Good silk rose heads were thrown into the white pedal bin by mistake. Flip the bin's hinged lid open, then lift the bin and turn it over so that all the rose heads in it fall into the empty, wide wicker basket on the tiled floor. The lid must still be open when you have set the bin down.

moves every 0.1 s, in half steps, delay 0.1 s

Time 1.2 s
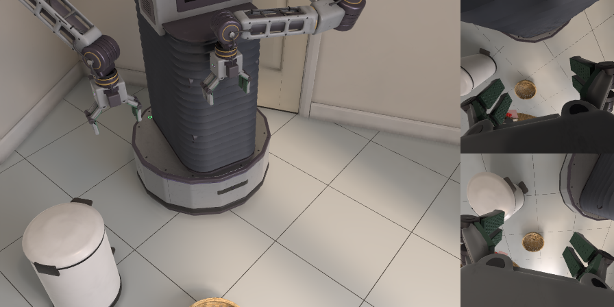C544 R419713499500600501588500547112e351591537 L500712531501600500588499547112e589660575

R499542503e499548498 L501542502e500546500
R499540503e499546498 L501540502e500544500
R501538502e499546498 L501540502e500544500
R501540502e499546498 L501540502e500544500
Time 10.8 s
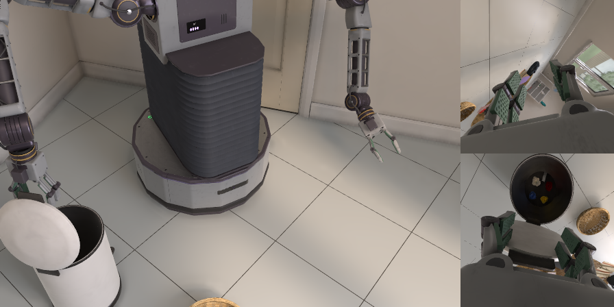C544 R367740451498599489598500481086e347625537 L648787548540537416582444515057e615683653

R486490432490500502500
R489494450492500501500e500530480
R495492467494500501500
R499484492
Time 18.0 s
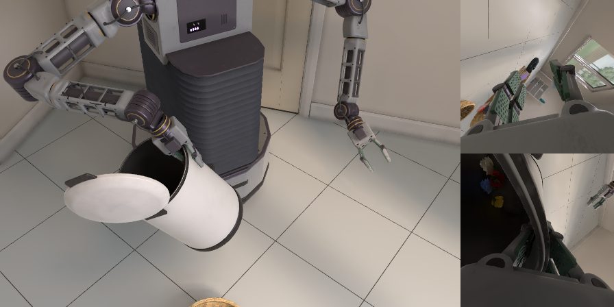C544 R478730480554584503581447525009e357691521 L636790538541531414580443517057e614690645

R599436518500492496500e602552449 L414524431489498494500e472562434
R599438518500494496500e605540450 L411522429489500494500e466564432
R597436517498494496500e604526453 L412522431489500494500e460564432
R596436520498494496500e606516457 L412520431489500494500e454562433
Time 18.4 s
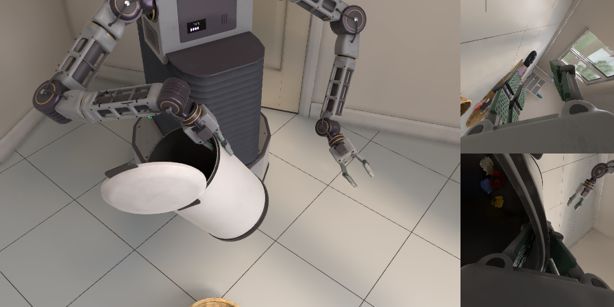C544 R500721483554584506580447528009e378703511 L618796524542523412578441522057e608702632

R596434520499494498500e609506460 L412516431489500494500e447558433
R597436519501494497500e611498463 L411512429491500493500e444554435
R597434517501494497500e606490468 L412506431491500495500e443548438
R595434518498494496500e604484473 L409500430494500496500e443542439
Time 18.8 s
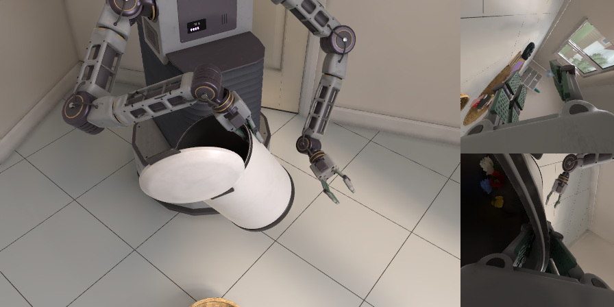C544 R521712487554584509578447532009e400705503 L599801509543514411575439527057e598714619

R592432517497496497500e603476477 L409496430495500498500e439536439
R592430517499496498500e603470482 L408494428495500498500e435532439
R592428517501494497500e601464487 L409494430495500498500e428530439
R590426518501494497500e601458491 L408492428495500498500e421528438
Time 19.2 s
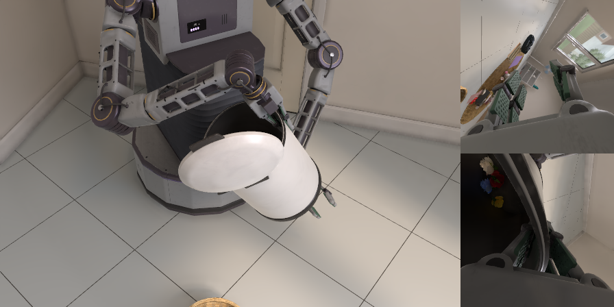C544 R541703490554584510577446535009e422701498 L581802494543509410574439529057e586722607

R588422517498496496500e594454496 L411492429495500498500e415524439
R578422514497498497500e584452499 L412488433497500497500e414518441
R566426513497496499500e574450501 L414484437497500497500e418512446
R548436510e558458503 L423470442e433504455
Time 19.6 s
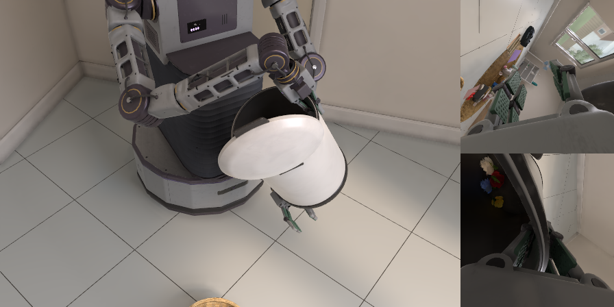C544 R561692493554583513575446538009e443693497 L562801479544505410572439532057e569727594

R531446506e541466504 L431458447e451498462
R514458503e522476501 L442450455500500500500e468492470
R503470501497500499500e508486499 L449448463
Re504490498 L459452470
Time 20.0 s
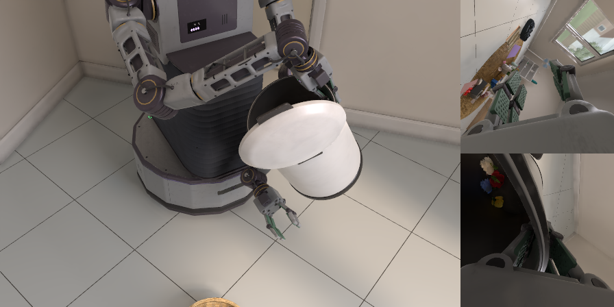C544 R569685494554583514574445539009e452687498 L548795468544503410572439533057e558727587

L471462478
R494478501 L482476488
R494478502501500502500
hold
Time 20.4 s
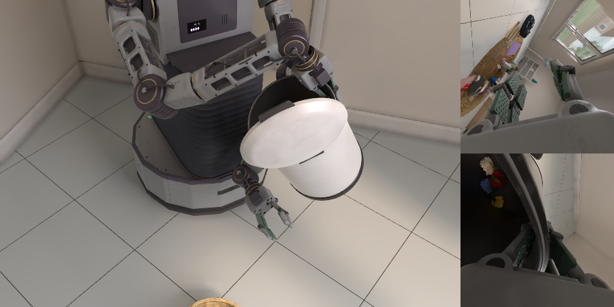C544 R569685494554583514574446540009e452686498 L541788463544504410572439533057e557725584

hold
R494482501
hold
hold
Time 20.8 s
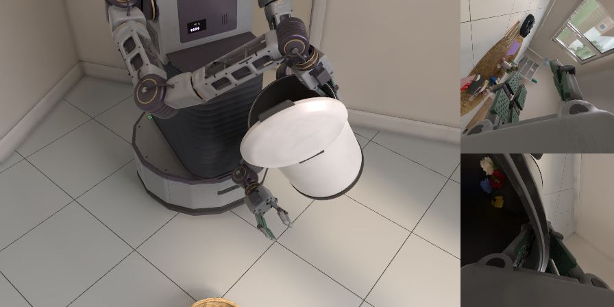C544 R569685494554583514574446540009e452686498 L541788463544504410572439533057e557725584

R492478501501500502500 L499494503
L499492503
hold
hold
